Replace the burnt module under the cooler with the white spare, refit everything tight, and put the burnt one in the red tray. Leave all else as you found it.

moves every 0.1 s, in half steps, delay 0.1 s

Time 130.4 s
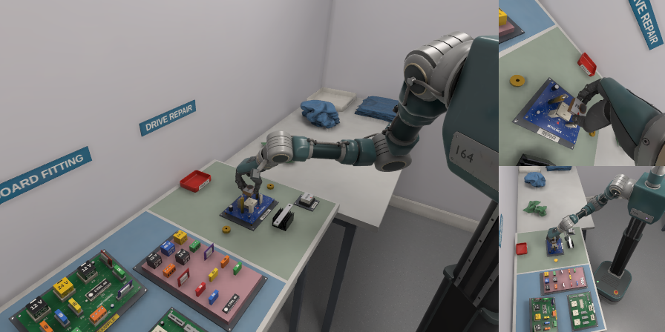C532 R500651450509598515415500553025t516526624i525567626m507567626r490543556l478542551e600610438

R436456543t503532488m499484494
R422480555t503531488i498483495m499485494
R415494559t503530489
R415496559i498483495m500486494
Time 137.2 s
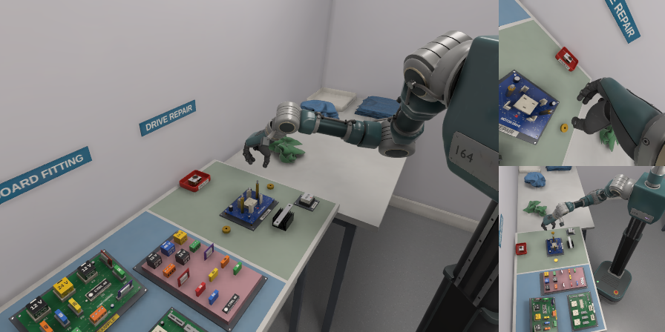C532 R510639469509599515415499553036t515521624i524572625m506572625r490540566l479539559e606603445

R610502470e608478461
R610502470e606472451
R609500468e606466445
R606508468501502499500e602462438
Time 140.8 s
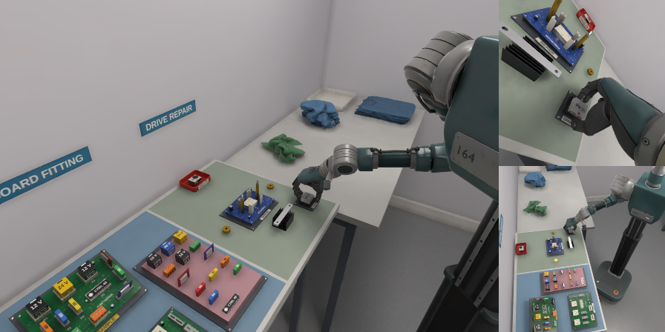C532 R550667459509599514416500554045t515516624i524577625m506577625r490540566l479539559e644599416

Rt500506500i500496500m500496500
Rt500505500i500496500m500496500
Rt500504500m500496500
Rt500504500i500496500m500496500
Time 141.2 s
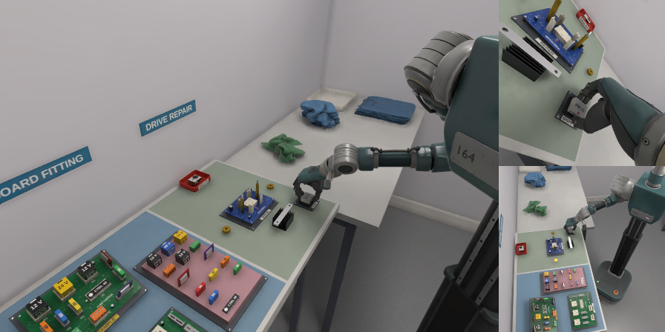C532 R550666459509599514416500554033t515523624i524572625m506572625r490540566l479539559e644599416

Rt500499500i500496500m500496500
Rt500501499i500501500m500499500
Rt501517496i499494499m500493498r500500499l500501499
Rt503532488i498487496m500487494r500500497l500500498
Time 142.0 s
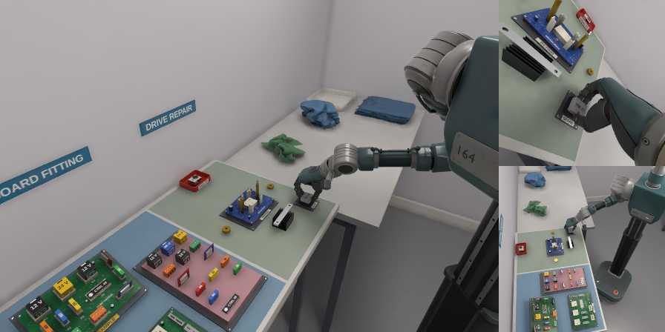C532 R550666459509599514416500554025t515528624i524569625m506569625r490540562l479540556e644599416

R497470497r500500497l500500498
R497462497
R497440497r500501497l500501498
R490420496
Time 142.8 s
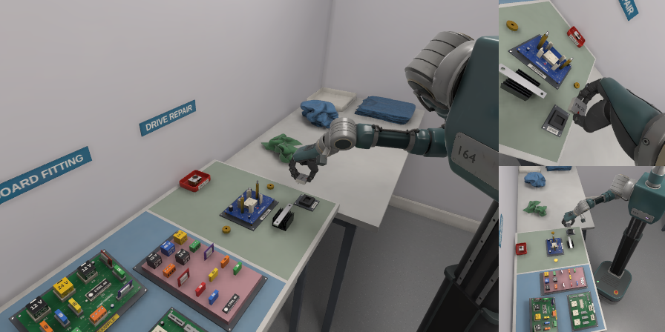C532 R542644457509599514416500554025t515528624i525569625m507569625r490541557l478541551e643596425

R390498480r499501499
R390500480
R390500480
R393504480
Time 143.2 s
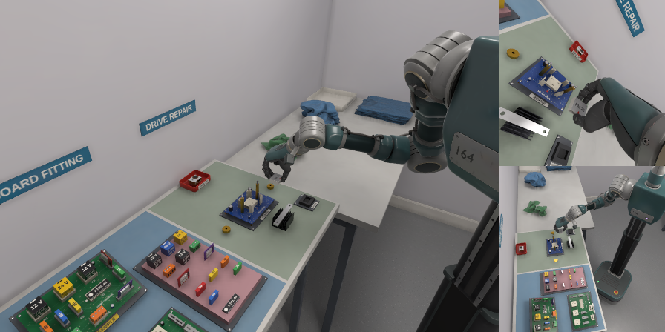C532 R520644454509599514415500553025t515528624i525569625m507569625r490542556l478542551e621607432

R404526482
R422548484e425518495
R452560488e459512490
R480560494
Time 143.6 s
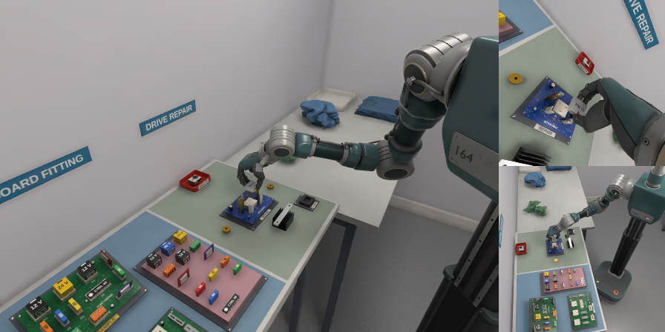C532 R501650451510598515415501553025t515528624i525569625m507569625r490542556l478542551e601613433

R500550497
R504536499
R504518499
hold
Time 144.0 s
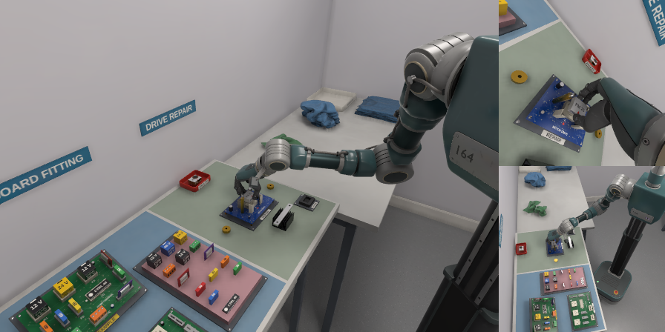C532 R500660450509598514415500553025t515528624i525569625m507569625r490542556l478542551e600614430

hold
R501498499
hold
hold
hold
R504498499
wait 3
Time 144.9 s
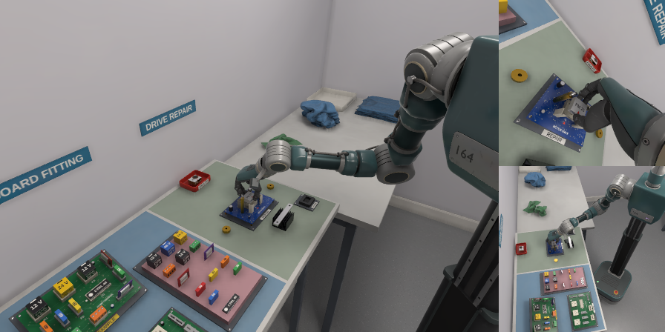C532 R500660450509599515415500553025t515528624i525569625m507569625r490542556l478542551e600615430

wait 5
R503498497
R507498496501498499500
R507500496
R504504499
R501506499
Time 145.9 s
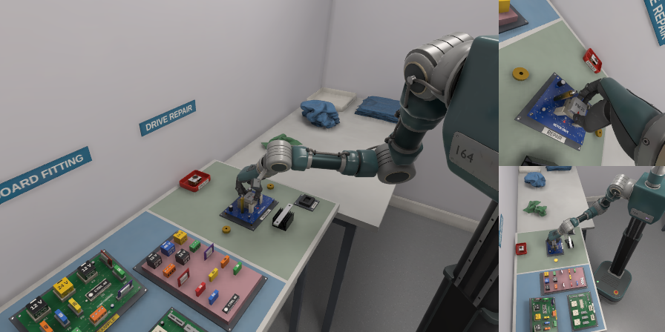C532 R501660450510598515415500553025t515528624i525569625m507569625r490542556l478542551e601614430

R501506499
R500506497
R501508499
R501512499
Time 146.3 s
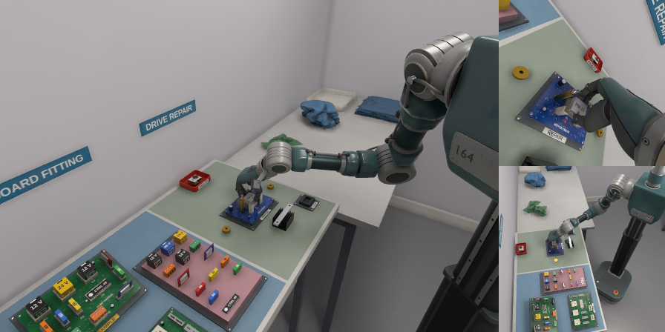C532 R501661450510598515415500553025t515528624i525569625m507569625r490542556l478542551e601615430

R501514499
R503518497
R503520497
hold
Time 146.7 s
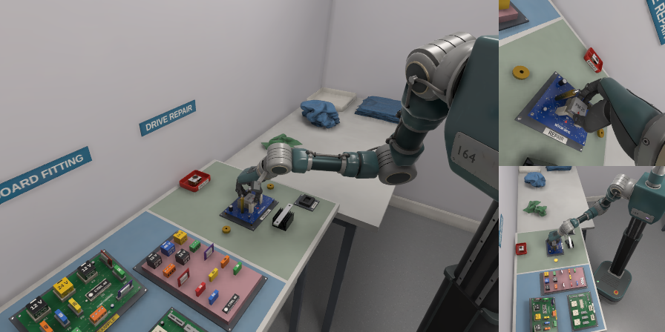C532 R501662450509598516415499553025t515528624i524568625m507568624r490542556l478542551e601615429

hold
hold
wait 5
R503522497
R503526497
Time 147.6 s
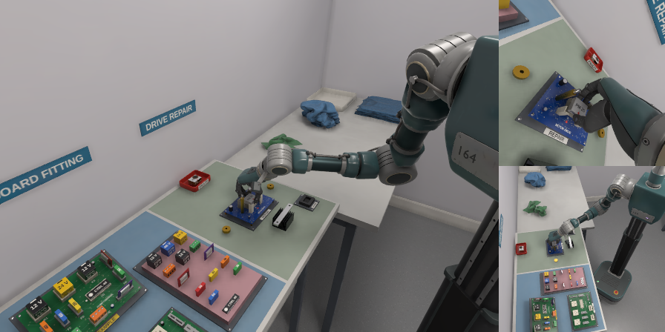C532 R501662450509598516415499553025t515528624i524568625m507568624r490542556l478542551e601615429

R503530497t505539482i497482494m499482493r500501500
R503532497
R503532497
hold
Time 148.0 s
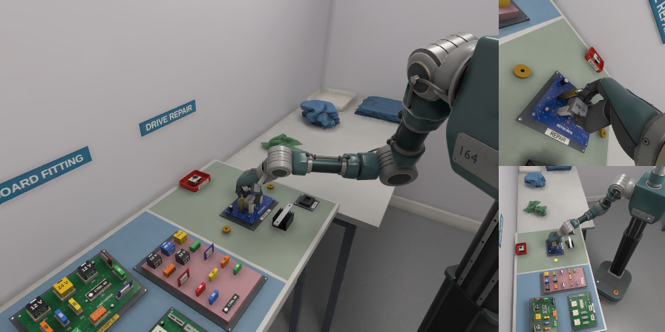C532 R500664450508598516415499553025t515527624i523568624m506568624r490543556l478542551e601615429

R504524499
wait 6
R504514499
R504506499
R503500497
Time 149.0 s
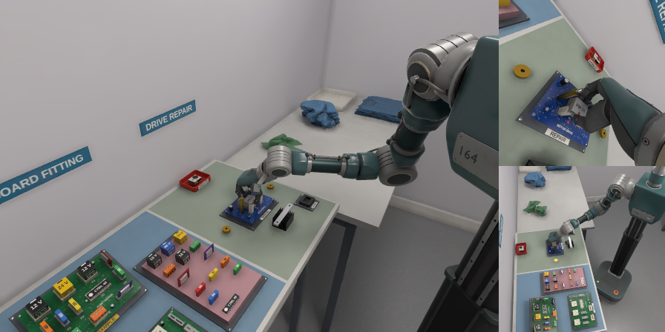C532 R501663450509598515415499553025t515527624i523568624m506568624r490543556l478542551e600615429

R503496497
R503496497
R503496497
hold
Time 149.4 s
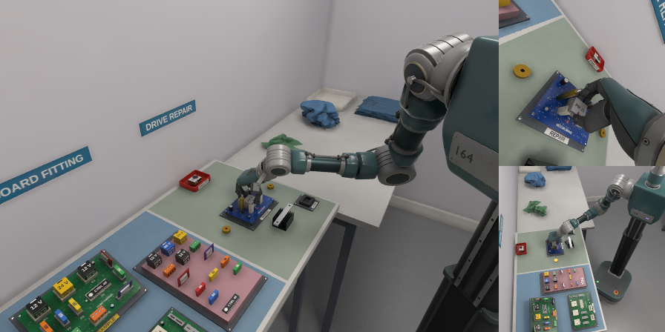C532 R501663450510598515415501553025t515528624i524568624m507568624r490543556l478542551e601615429

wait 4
Rt502521494i499490498m499490497
Rt500499500i500499500m500499500
Ri500501500m500501500
Rt500499500i500501500m500501500
Rt500499500i500502500m500502500
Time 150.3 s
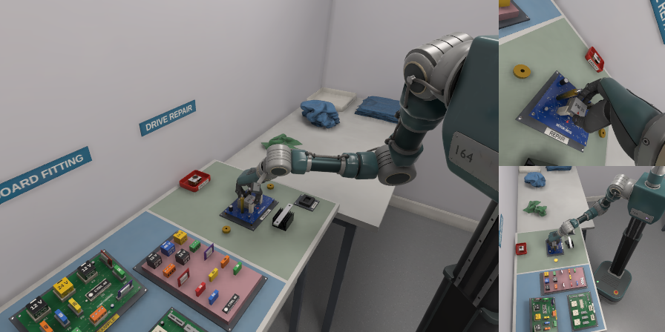C532 R501663450510598515415500553029t515526624i524570625m507570625r490543556l478542551e601615429

Rt500498500i500502500
R501498499t500490500i500509500m500508500r500498503l500499503
Rt500486500i500514500m500513500r500497504
Rt500488500i500511500m500510500r500498506l501498506
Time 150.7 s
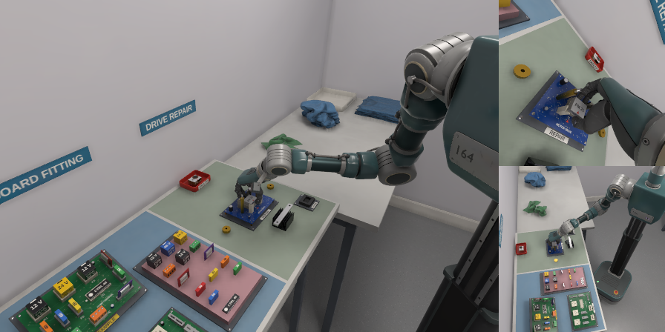C532 R501663450510598515415500553042t515519624i524577625m507576625r490542558l478541552e601615429

Ri500504500r500500504l501499503
Ri500499500r500500503
Rr500500502l500500502
R501492499r500500502
R501480499r500500502
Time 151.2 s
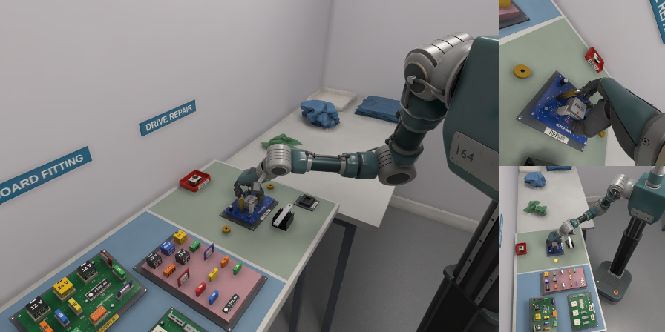C532 R501663450510598515415500553058t515510624i524584625m507584625r490540563l479540557e601615429

R504462496499500501500r500500502l500500502
R510448493497500503500
R530448482496500504500e531488512
R557462466491498506500
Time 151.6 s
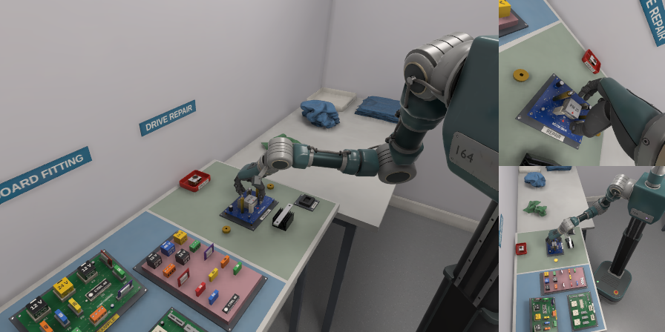C532 R501656450509599514415500553058t515510624i524583625m507584625r490540566l478539559e602614430

R579480452489498506500
R589492445487500507500
R587504445489500508500
R579518452490500507500e592470465
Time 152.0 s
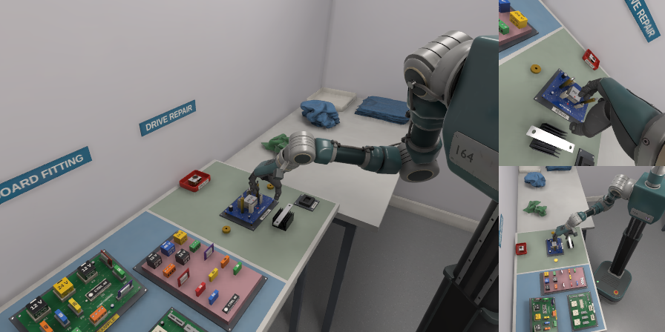C532 R515651441504600507415500552058t515510624i524583625m507584625r490540566l478539559e617611427

R558530465490500504500e567466493
R530538482e534474512
R507532493496500501500
hold
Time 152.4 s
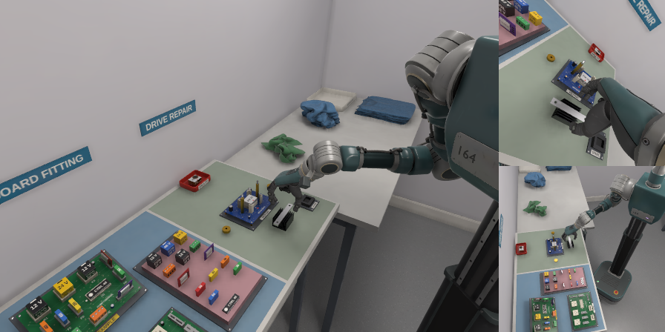C532 R527656434500600501415500552058t515510624i524583625m507584625r490540566l478539559e632605423

R499504496
hold
hold
hold
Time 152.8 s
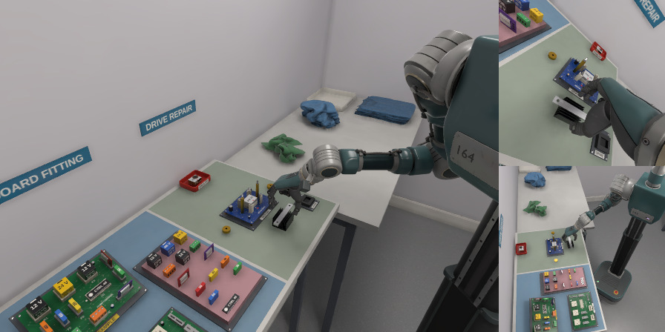C532 R527658433500600500415500552058t515510624i524583625m507584625r490540566l478539559e632605423

hold
hold
R499500499
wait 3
R500514497500498500500
R500528497500496500500
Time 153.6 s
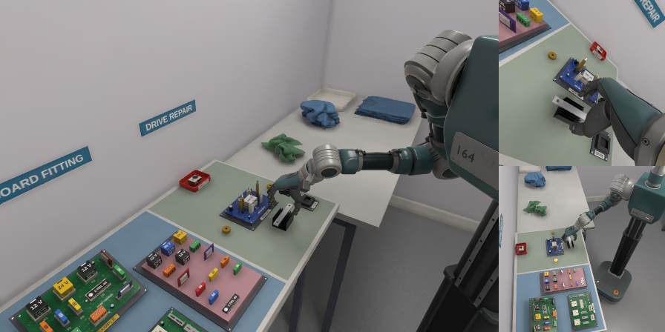C532 R527658434500600500415500552058t515510624i524583625m507584625r490540566l478539559e632605423

R500538497
R500536497
R500530497
R500522497
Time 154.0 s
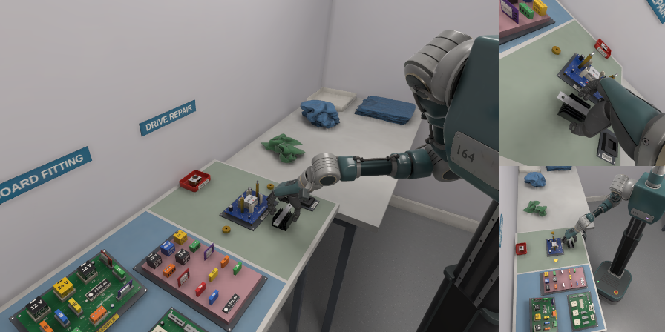C532 R527665433500600500414500551058t515510624i524583625m507584625r490540566l478539559e631606422

R501512499
hold
hold
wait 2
Rt500506500i500495500m500495500e500496514
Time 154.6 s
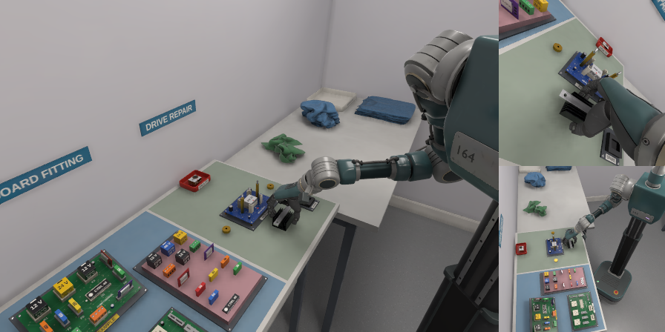C532 R527668433500600500414500551058t515510624i524583625m507584625r490540566l478539559e631607421

R501498499
R501498499i500495500m500495500e498494516
Rt500504500i500495500m500495500e499496510
Rt500504500i500495500m500495500
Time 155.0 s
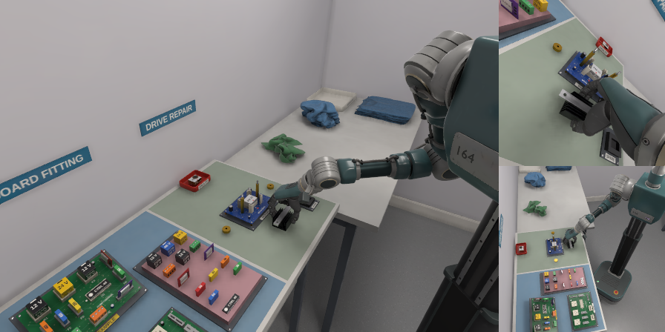C532 R527667433500600500414500551047t515516624i524578625m507578625r490540566l478539559e631606423

Rt500499500i499500500m500495500
Rt500509499i499496500m500496499r500500499l501500499
Rt501521496i499491498m499492497r500500497l501500497
Rt502530493i499486498m499488496
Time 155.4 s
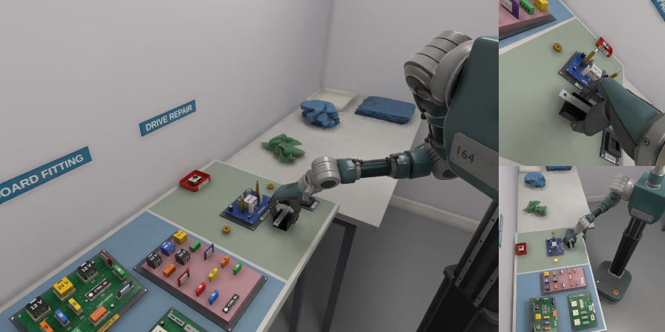C532 R527667433500600500414500551044t515516624i523576626m507575626r490540565l479539559e631606424

Ri499487497r500500497l501500497
Rt502529493i499485497m500485496r500500497
R500498497l500500498
R500490497r500500497l500500498
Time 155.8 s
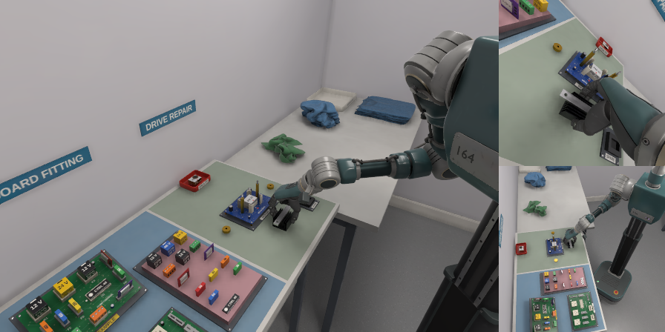C532 R527667433500600500414500551042t515518624i524575625m507575625r490540561l479540555e631606424

R500478497
R499462499r500501497l500501498
R499450499
R493434501500502500500
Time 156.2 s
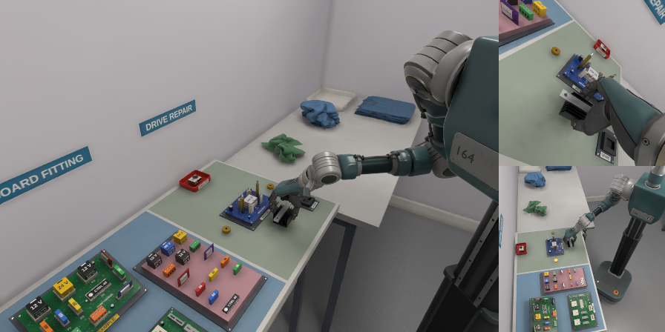C532 R527662433500600500414500551042t515518624i524575625m507575625r490541558l479540553e632605424

R483426508t503530492r500501498l500501498
R460438522500502500500
R440460534500502500500
R426482542r499502499e423512545
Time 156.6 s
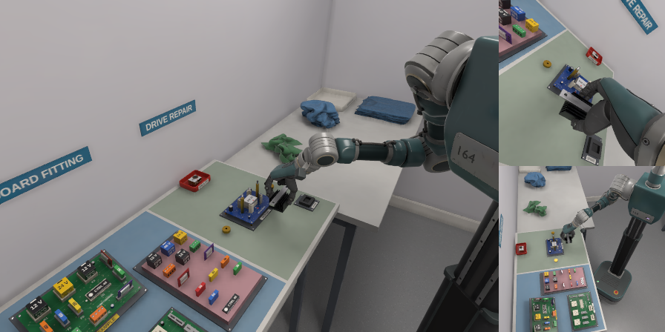C532 R522650437500600500415500552042t515518624i524575625m507575625r490542556l478541551e628604430

R423492545501502499500e422510541
R429498542e426508533
R438500536500502500500e436506526
R452504528e452502520
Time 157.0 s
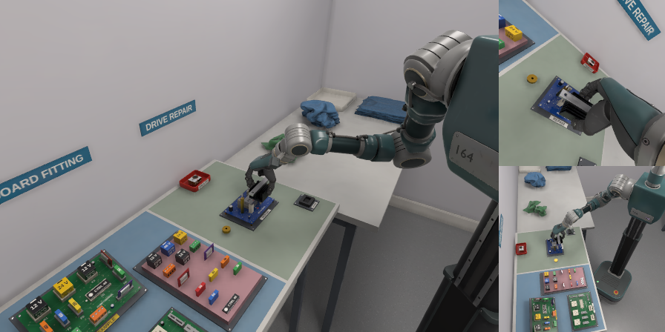C532 R507648446501600500415501553042t515518624i524575625m507575625r490543556l478541551e613607437

R466506520
R480510511501500501500
R491512506
R499508501
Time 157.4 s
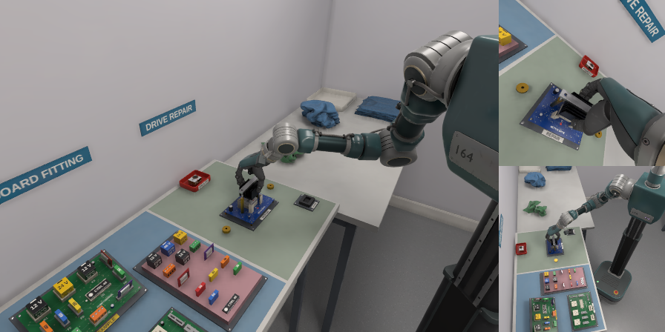C532 R500650450501600500415501553042t515518624i524575625m507575625r490543556l478541551e605607440

hold
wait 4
R503498497
hold
hold
